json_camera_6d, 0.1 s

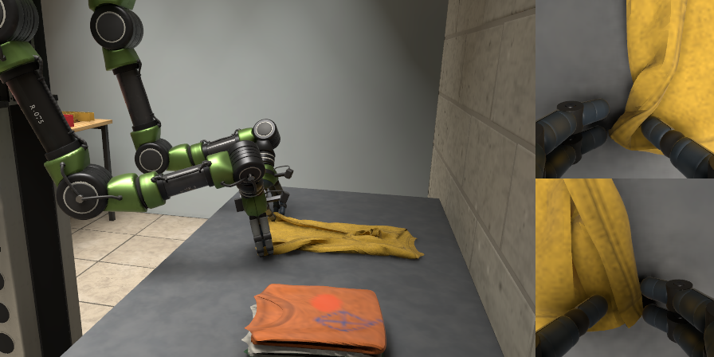R -8 167 1103, 20 96 20, 9 18 -98, 25, tips 0 -22 145, 12 20 147, -12 21 147. L 23 103 1334, 25 94 22, -43 32 -85, 25, tips 0 21 145, 12 -20 147, -12 -21 146. Base. Camera 1268, 1 -97 -26
{"right": {"position": [-0.008, 0.167, 1.103], "rotation": [0.975, -0.217, 0.050, 0.091, 0.181, -0.979], "gripper": 0.025, "thumb": [0.000, -0.022, 0.145], "index": [0.012, 0.020, 0.147], "middle": [-0.012, 0.021, 0.147]}, "left": {"position": [0.023, 0.103, 1.334], "rotation": [0.869, -0.117, -0.482, -0.427, 0.316, -0.847], "gripper": 0.025, "thumb": [0.000, 0.021, 0.145], "index": [0.012, -0.020, 0.147], "middle": [-0.012, -0.021, 0.146]}, "base": [0.000, 0.000, 0.000]}

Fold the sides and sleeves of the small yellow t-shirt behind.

{"right": {"position": [-0.008, 0.167, 1.103], "rotation": [0.975, -0.217, 0.050, 0.091, 0.180, -0.979], "gripper": 0.015, "thumb": [0.000, -0.015, 0.143], "index": [0.012, 0.014, 0.145], "middle": [-0.012, 0.016, 0.145]}, "left": {"position": [0.023, 0.103, 1.334], "rotation": [0.869, -0.116, -0.481, -0.427, 0.316, -0.847], "gripper": 0.020, "thumb": [0.000, 0.019, 0.145], "index": [0.012, -0.018, 0.147], "middle": [-0.012, -0.019, 0.146]}, "base": [0.000, 0.000, 0.000]}
